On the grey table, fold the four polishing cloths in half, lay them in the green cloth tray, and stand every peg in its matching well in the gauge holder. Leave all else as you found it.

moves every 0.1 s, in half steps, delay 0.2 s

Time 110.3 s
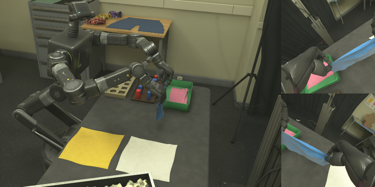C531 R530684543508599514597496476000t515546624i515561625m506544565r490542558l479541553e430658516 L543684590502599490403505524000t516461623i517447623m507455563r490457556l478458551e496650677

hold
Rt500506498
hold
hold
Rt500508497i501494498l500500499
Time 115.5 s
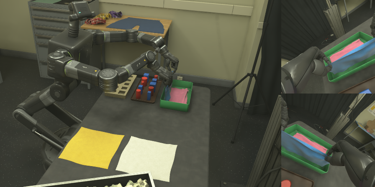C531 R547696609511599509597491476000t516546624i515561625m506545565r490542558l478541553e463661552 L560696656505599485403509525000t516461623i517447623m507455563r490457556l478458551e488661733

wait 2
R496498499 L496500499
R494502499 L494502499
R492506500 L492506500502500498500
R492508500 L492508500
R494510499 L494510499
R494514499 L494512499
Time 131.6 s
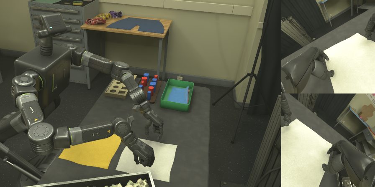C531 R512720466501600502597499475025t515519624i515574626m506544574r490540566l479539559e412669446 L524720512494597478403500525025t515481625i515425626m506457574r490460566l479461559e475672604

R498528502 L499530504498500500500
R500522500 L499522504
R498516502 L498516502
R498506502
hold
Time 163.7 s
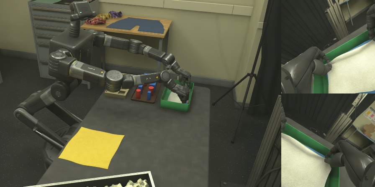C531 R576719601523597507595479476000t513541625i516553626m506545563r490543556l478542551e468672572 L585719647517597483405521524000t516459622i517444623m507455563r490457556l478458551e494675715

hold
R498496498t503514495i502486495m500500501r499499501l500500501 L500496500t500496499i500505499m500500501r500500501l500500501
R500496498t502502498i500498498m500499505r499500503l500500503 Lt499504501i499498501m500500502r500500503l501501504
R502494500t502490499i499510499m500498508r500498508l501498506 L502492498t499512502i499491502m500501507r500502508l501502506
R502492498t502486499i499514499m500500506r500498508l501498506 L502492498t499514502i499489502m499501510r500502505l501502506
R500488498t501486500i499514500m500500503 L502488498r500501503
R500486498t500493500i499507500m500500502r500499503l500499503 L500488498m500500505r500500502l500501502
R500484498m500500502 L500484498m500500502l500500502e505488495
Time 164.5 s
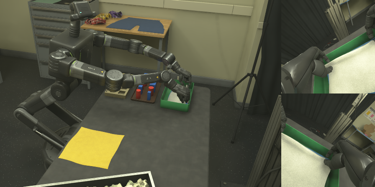C531 R577718601523597506595479476012t515528624i516565625m506544570r490541564l479540558e469671573 L586718647517597483405521524012t515472624i515433625m506457572r490459563l479461558e495675714

R500484498m500500502 L500482498r500500502
R497482496i500501501m500500502 L500480498r500500502
R498480498 L498478498
R498476498 L498476498
R496474501i500499500m500500501e502484502 L498474500
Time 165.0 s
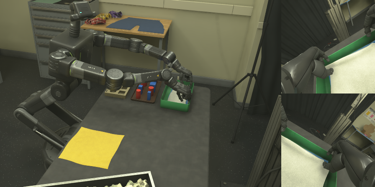C531 R577715601523597506595479476015t515526624i515568625m507544573r490540566l478539560e469669573 L586715647517597483405521524014t515474624i515433626m506457574r490459566l479461560e495672714

R496474499e502482500 L498476498
R496476499 L498476498
R496480499 L496478499
R496480499 L496480499
R493482497 L496482499
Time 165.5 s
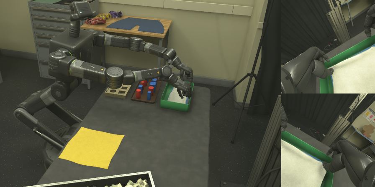C531 R577710601523597506595479476015t515526624i515568626m507544574r490540566l478539560e469666572 L586709647517597483405521524014t515474624i515433626m506457574r490459566l479461560e496670715

R491482498 L493482497
R489482496 L491482498
R487482497500500502500 L489482498500502502500
R485482495 L487482498
R483484497502500502500 L485482497502500502500
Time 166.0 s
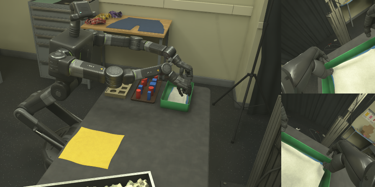C531 R576706600523597506595479476015t515526624i515568626m507544574r490540566l478539560e469664569 L585705647517597483405521524014t515474624i515433625m506457574r490459566l479461560e496668716

R481484496502500502500 L485484497502500502500
R480484494501500504500 L483486497
R478484494 L481484498501500504500
R476484495500500502500 L481484498
R474486495501500504500 L479484496501500504500
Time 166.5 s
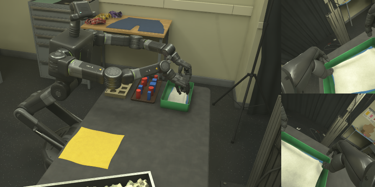C531 R572702600520598507595482476015t515526624i515568626m507544574r490540566l478539560e468663564 L582702646515597483405519525014t515474624i515433626m506457574r490459566l479461560e496667717

R474488493 L479488496501500504500
R474488493501500504500 L479488496501500504500
R472490493503502504500 L477490497501500504500
R474490495503500504500 L477492497501502504500
R474494495501500504500 L479494498
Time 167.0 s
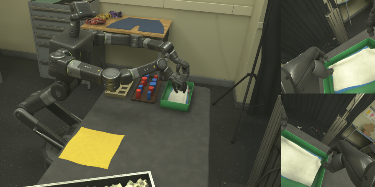C531 R566700598518598508596484475015t515526624i515568626m507544574r490540566l478539560e466663558 L577699646512598484404516524014t515474624i515433626m506457574r490459566l479461560e495665719

R476494495501500504500 L481494498503500504500
R476496495501500504500 L481494498
R478496494e495494487 L481494496501500504500
R481496496500500502500 L483496497
R485494495500500502500 L485496499
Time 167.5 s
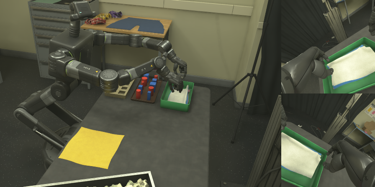C531 R560699597515598509596487475015t515526624i515568626m507544574r490540566l478539560e464663554 L573698646509598485404513525014t515474624i515433626m506457574r490459566l479461560e495665720

R487496497 L487498498500500502500
R489496498500500502500 L491498498
R490498500 L493498497
L494496499
Le502492500
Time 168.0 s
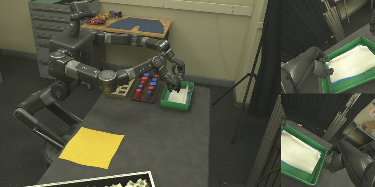C531 R557698597514599509596489475015t515526624i515568626m507544574r490540566l478539560e463662551 L570698645507599485404511525014t515474624i515433626m506457574r490459566l479461560e495665721

hold
hold
R498496498
B500497500
B499490500
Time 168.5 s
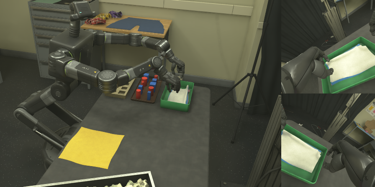C531 R557698597514599509596489475015t515526624i515568626m507544574r490540566l478539560e462662551 L569698645507599485404511525014t515474624i515433626m506457574r490459566l479461560e495664722

B497478500
L496496493502500500500 B495466500
R494498491502500500500 B493455500
R494498493 B492446499
B491439499
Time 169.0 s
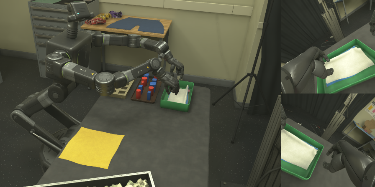C531 R552698585513599509596489475015t515526624i515568626m507544574r490540566l478539560e457662539 L565698633507599486404511525014t515474624i515433626m506457574r490459566l479461560e490664709

B491433500
B490431500
B490430500
B490433499
B491436500
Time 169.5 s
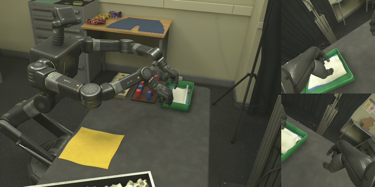C531 R539698553513599509596489475015t515526624i515568626m507544574r490540566l478539560e445662508 L552698601507599486404511525014t515474624i515433626m506457574r490459566l479461560e477664678

B492442499
B493451500
B495461500
B496471500
B498483500
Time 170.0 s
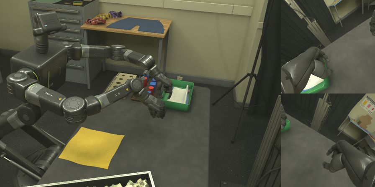C531 R528698526514599510596489474015t515526624i515568626m507544574r490540566l478539560e434662482 L541698575508599486404511525014t515474624i515433626m506457574r490459566l479461560e467664652

hold
hold
hold
hold
hold
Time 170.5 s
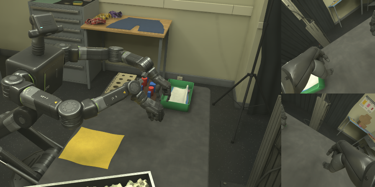C531 R527698523513599509596489475015t515526624i515568626m507544574r490540566l478539560e432662478 L540698572507599486404511525014t515474624i515433626m506457574r490459566l479461560e465664648

hold
hold
hold
R491498496t500499500i500502499 L491498496t500502500i500499500
R480500492t500493500i500507499 L482500491t500507500i500493500
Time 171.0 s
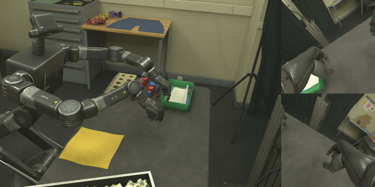C531 R527698523513599509596489475015t515526624i515568626m507544574r490540566l478539560e432662478 L540698571507599486404511525014t515474624i515433626m506457574r490459566l479461560e465664648

R468502484i500507500 L469502486t500508500i500493500
R462504481500500502500 L460502482500500502500
R450504475 L450504475
R441506471500500502500i500501500 L443506469500500502500
R432508467501500504500 L432510467501500504500
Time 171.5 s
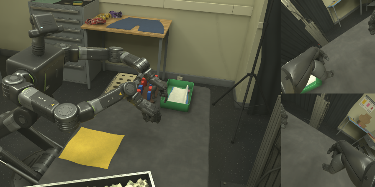C531 R518699518513599509596490474025t515519624i515575625m507544574r490540566l478539560e428664470 L531699567507599486404510525026t515482624i515425626m506457574r490459566l479461560e465665649

R427508464 L427508462
R425508462501500504500e450502445 L425508462501500504500
R425508462 L425508462
R425510462501498504500 L423510463501500504500e506502480
R423512465 L425510462
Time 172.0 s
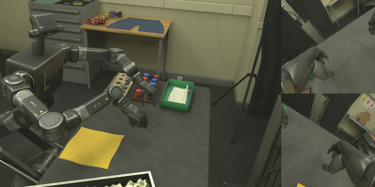C531 R502702510511599510596492474026t515519624i515575625m507544574r490540566l478539560e416665456 L515702559505599486404508525026t515482624i515425626m506457574r490459566l479461560e465667647

R425508464501500504500 L427508462501500504500
R425508464501500504500 L427508462
R425508464501500506500 L425510462503500504500
R425510464e433492463 L425510464
R428508466501500504500 L425508464501500504500
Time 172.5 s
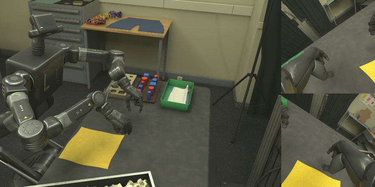C531 R482705501508599511597495474026t515519624i515575625m507544574r490540566l478539560e400667445 L496705549502599487403505525026t515482624i515425626m506457574r490459566l479461560e466669641

R426510466 L425508464
R426510466501500504500 L425510464501502504500e505506454
R427508464501500504500 L427510464e504504450
R428508466 L427508464501500504500e501508447
R428508466501500504500 L427508464e499512443
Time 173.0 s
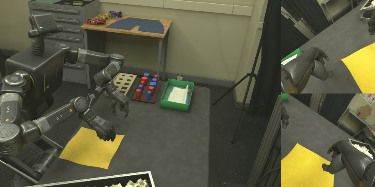C531 R464707492506599511597497474026t515519624i515575625m507544574r490540566l478539560e380665437 L477707540500599488403503525026t515482624i515425626m506457574r490459566l479461560e467671630

R430508469 L430508467501500504500e499512443
R435508470501500504500 L435508470e497512447
R446506476 L446506474e495510454
R457502480 L457504478500500502500e494506460
R467502486 L469504486
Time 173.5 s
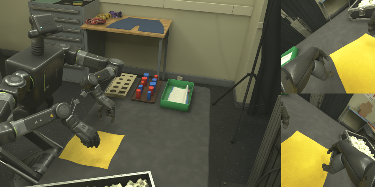C531 R447710484504599512597499474026t515519624i515575625m507544574r490540566l478539560e360660434 L460710531498599488403501525026t515482624i515425626m506457574r490459566l479461560e467674616

R476502491500500502500 L476504491
R487500497
hold
hold
hold
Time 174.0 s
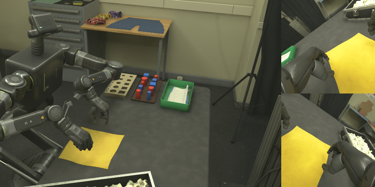C531 R442711481503599512597500474026t515519624i515575625m507544574r490540566l478539560e353658434 L455711529497599489403500525026t515482624i515425626m506457574r490459566l479461560e466675612

hold
hold
R501496504 L499498504
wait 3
R498504502 L498504502
R498510500 L498510500
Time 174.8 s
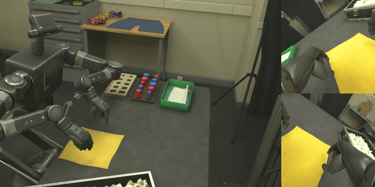C531 R442711481503599512597500474026t515519624i515575625m507544574r490540566l478539560e354659434 L455711529497599488403500525026t515482624i515425626m506457574r490459566l479461560e466675612

R498520500 L498520500
R500526500 L498526500
R500530502498498500500 L498530500
R500530500 L500530500
R498530500 L498530500
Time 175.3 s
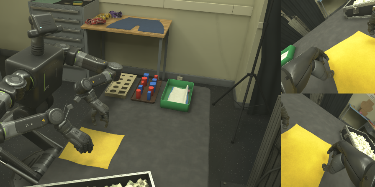C531 R442717481503599512597501475026t515519624i515575625m507544574r490540566l478539560e354660434 L455717529497599489403500525026t515482624i515425626m506457574r490459566l479461560e465678613

R498530500 L498530500
R498530500 L498530500
R500528500 L498530500e496510501
R500524500 L498524500
R498516500 L500516500
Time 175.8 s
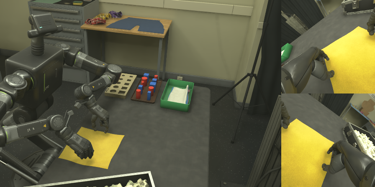C531 R442725481502599512597500475026t515519624i515575625m507544574r490540566l478539560e355662434 L455725528497599489403500525026t515482624i515425626m506457574r490459566l479461560e464682613

hold
R498500502
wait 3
L498500502
R498502502 L498504500
R498504502 L498506500
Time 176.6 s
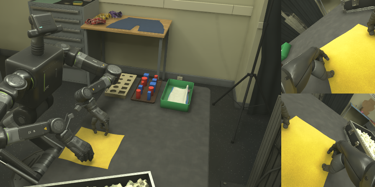C531 R442727481503599512597500475026t515519624i515575625m507544574r490540566l478539560e355662434 L455727528497599488403500525026t515482624i515425626m506457574r490459566l479461560e463683613

R498506502 L498506500
R500506502 L498508500
R500508502 Li500499500
R498506502500500502500 L498506500
Lt501500500
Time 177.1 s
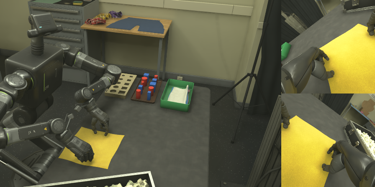C531 R443728481503599511597500475026t515518624i515575625m507544574r490540566l478539560e356663434 L455727528497599488403500525026t515482624i515425625m506457574r490459566l479461560e463684613

Rt500500501
Li500499500
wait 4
R498504502500500502500i499501501 L500504502500500502500t502500501
hold
Rt500499500
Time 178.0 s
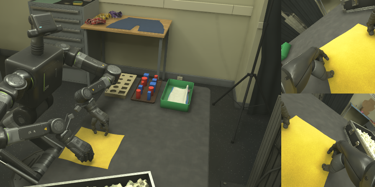C531 R442728481502599512597500475025t515519625i515575625m507544574r490540566l478539560e356663434 L455727528497599488403500525026t514482624i515424625m506457574r490459566l479461560e463684613

Ri500501500 L498506500
R498506500
Li499500501
hold
hold
Rt500500499 L498506502
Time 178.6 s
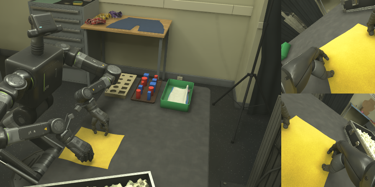C531 R442728481503599512597500475026t515518625i515575626m507544574r490540566l478539560e356663434 L455727528496599488403499525026t515481625i515425626m506457574r490459566l479461560e463684613

Ri500502500
Lt501501500
hold
Lt501501499i500499499
Li501499499
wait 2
Lt500498500i500503500
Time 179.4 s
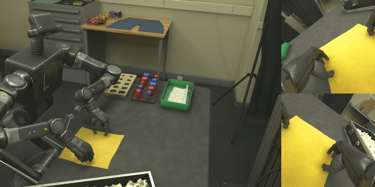C531 R442728481503599512597500475026t515518624i515575625m507544574r490540566l478539560e356663434 L455728528497599488403500525026t516482624i515424625m506457574r490459566l479461560e463684613

Lt500493500i501507500m500500498r500500498l500500498
R498506502500500500500 Lt500489499i501511499m500500497r500500497l501500497
L498506500m500500497r500500497
Rt500500501i500503501 Lt500494499i500506499m500500497r500500497l501499497
Lt500498500i500502500m500500497r500500497
Lt500499500i500500501m500500497r500500497l500500498
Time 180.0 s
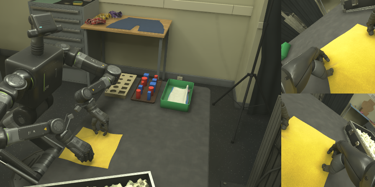C531 R442728481504599511597499475026t515518624i515575625m507544574r490540566l478539560e355663434 L455728528496599488403499525014t515474623i516433624m506457570r490459562l479460556e463684613

Ri500503500 Lt500500501i500499501m500499498r500499498l500500499
Lm500499500r500499500
L500506502m500500502r500500502l500500501
Li499499500l500500502
Rt500505500i500496500 Lt500496499i500503499m500500502r500500502
Ri500495500 Lt501491498i501508498m500499500r499500500
Rt500506500i500495500 Lt501487497i501512497m500500497r500500497l500500498
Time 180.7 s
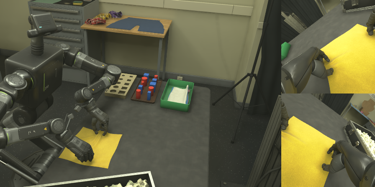C531 R442728481503599512597500475025t515519625i515575625m507544574r490540566l478539560e355663434 L455728528496599488403499525014t515474624i516433625m506456569r490459562l479460556e463684613

R498504502i500494500
Rt500507500i500494500 Lt501490498i501506499m500500497l501499498
Rt500507499i500493499 L502504502t500494499i500504500m500500497r500499497l501499498
R498506502t500507499i500492499 Lt500494499l500499498
L500506502t500494499i500505499m500499498l500500498
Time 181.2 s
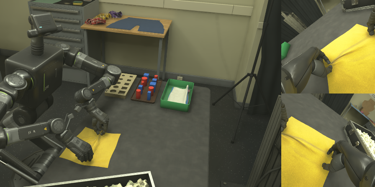C531 R442727481503599512597500475018t515523625i515570626m507544574r490540566l478539560e355663434 L455728528496599488403499525000t516462622i517445622m506456565r490459559l479459553e463684613

Rt500501500i500495500 Lt500493498i501506498r499499498l500499498
Ri500496500 Lt500492498m500499499
Ri501495500 Li501506498
Ri501494500 Lr500499500
Ri501494500 Li501507498
Ri501493500 L502506502
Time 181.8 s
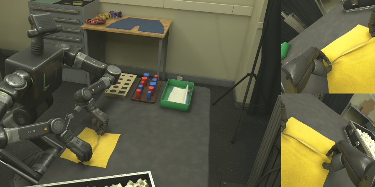C531 R442727481503599512597500475015t515523625i515563626m507544574r490540566l478539560e356663434 L455728528496599488403499525000t516461622i517445623m507455563r490457556l478458551e463684613

Rt500504499i500496499 Lt500492498
R496508503t500511498i501490497m500500499r500500499l501500499 Lt500491497
Rt501515497i502485495m500500497r500500497l501500497 Li501507498
Rt501515496i503484494
Rm500500497r500500497l501500497 L501506504
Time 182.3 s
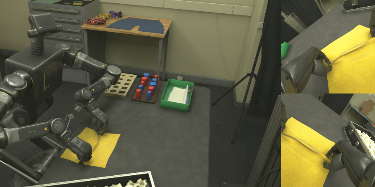C531 R443728481504599511597499475004t515530624i516556625m507544574r490540565l479539559e356663434 L455728528496599488403499525000t516461623i517446623m507455563r490457556l478458551e463684613

Rt501510497m500500497r500500497l501501497 Li501508497
Rm500500497
Rm500500497r500500497l500500498 Lt500490497
Ri501493497m500500497l500500498
Rm500500497r500501497l500500498
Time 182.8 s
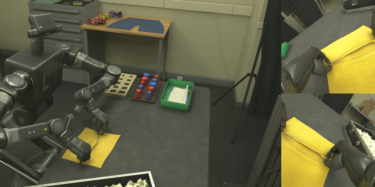C531 R442728481503599512597500475000t516535623i518549623m507544568r490540561l479540554e356663434 L455728528496599488403499525000t516461623i517446623m507455563r490457556l478458551e463684613

Rm500500497l500501498
Rm500500497r500501498
R500498500m500501498r500501499l500501499 L500502502
R500494500l500501499 L500496502
R502486500i501492497m500501499r499501499 L502488502
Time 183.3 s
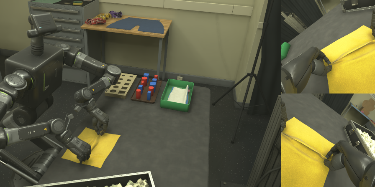C531 R442728481503599512597501475000t516535623i517549623m507544563r490541557l479541551e355663434 L455728528496599488403499525000t516461623i516446624m507455563r490457556l478458551e463684613

R500478502r499501499l500501500 L501480504
R500470502t501510497r500501499 L499472504
R500464502 L498466502500502498500i502509497
R504460499 L500460502
R506456499r500501500 L502458502
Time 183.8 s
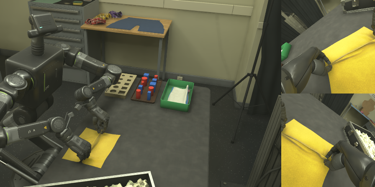C531 R443724481503599512597500475000t516535623i517549623m507545563r490542556l478542551e355661434 L455724528496599489403499525000t516461623i516446624m507455563r490457556l478458551e464682613

R506454501500502498500 L503454504t501490497
R508452500 L503452504e509472494
R510450500 L507450503500500498500t500489496e509466496
R513448502 L509450502i501510496e512454498
R515448501 L515450501e512444500
